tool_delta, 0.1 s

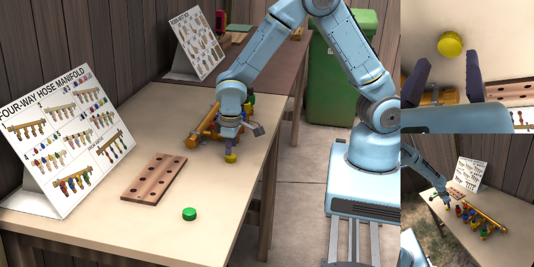R 83 614 1154, -1 100 0, -31 0 -95, 50. Camera 662, 0 44 90, 100 0 0

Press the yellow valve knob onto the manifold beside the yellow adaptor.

R500499504
